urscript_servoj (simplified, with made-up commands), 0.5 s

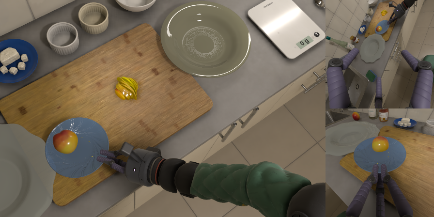R joints 19 38 46 70 118 39 -22, 682 -149 55, 75 51 -42, 66 -60 45, 8. L joints 19 -17 24 126 66 31 50, 452 194 335, 61 -52 -59, -71 -69 -12, 102. Torso joints 366. Camera 430 -72 953, 28 -29 -92, -58 -81 7
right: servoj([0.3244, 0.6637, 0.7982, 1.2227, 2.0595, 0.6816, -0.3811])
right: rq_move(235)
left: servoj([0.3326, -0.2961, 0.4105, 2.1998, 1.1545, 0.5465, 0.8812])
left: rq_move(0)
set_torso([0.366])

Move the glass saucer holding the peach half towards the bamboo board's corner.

right: servoj([0.3331, 0.6809, 0.8136, 1.2129, 2.0689, 0.6979, -0.4045])
right: rq_move(254)
left: servoj([0.3329, -0.2972, 0.4108, 2.2005, 1.1552, 0.5465, 0.8803])
